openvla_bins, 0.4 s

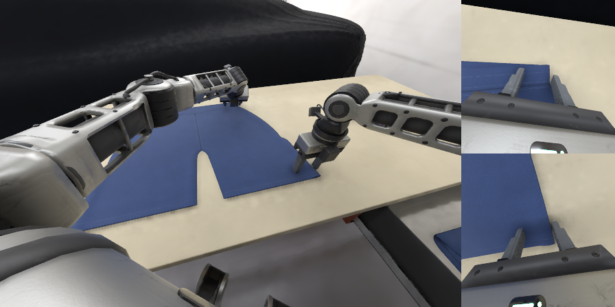R 222 38 474, -2 66 75, 97 -18 17, 54. L 8 -229 729, -4 4 100, 100 -5 5, 54. Base. Head 23 46. Camera 571, 0 -70 -72

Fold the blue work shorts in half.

129 132 132 126 128 129 125 127 131 132 128 128 128 125 128 128 128 128 128
